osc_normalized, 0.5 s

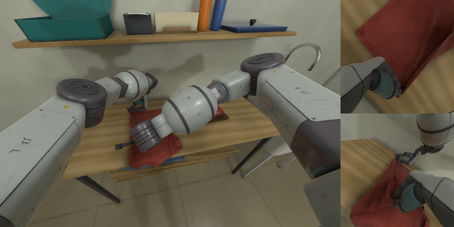R 573 6 64, 0 1 -100, 100 -6 0, 0, tips 21 48 154, 32 63 155, 6 60 154. L 893 77 55, 7 91 -41, 1 41 91, 0, tips 20 -48 154, 25 -66 155, 5 -61 155. Base. Camera 217 -23 593, 71 -20 -68, -27 -96 0

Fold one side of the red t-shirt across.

[-0.007, -0.096, -0.114, 0.000, 0.000, 0.000, 1.00, 0.000, 0.000, 0.000, 0.000, 0.000, 0.000, 0.000, 0.000, 0.000, -0.004, -0.041, -0.022, 0.208, -0.002, -0.005, 1.00, 0.000, 0.000, 0.000, 0.000, 0.000, 0.000, 0.000, 0.000, 0.000, 0.000, 0.000, 0.000]
